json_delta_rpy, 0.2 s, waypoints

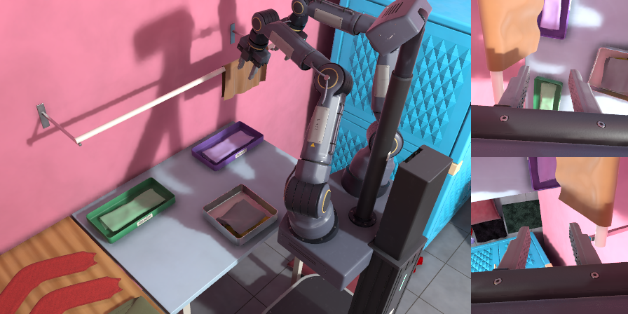R 546 -213 506, 34 0 -94, 94 3 34, 46. L 539 -16 505, 34 1 -94, -94 -3 -34, 46. Base. Camera -489 1031 1351, 55 -53 -65, -69 -73 2

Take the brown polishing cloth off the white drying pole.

{"right": {"position": {"x": 36.0, "y": 0.3, "z": 16.9}, "rotation": {"roll": -0.3, "pitch": 2.3, "yaw": 0.0}}, "left": {"position": {"x": 36.5, "y": -0.5, "z": 17.1}, "rotation": {"roll": -0.1, "pitch": 2.6, "yaw": 0.0}}, "base": {"forward": 0.0, "left": -0.1, "turn_left": 0.0}}
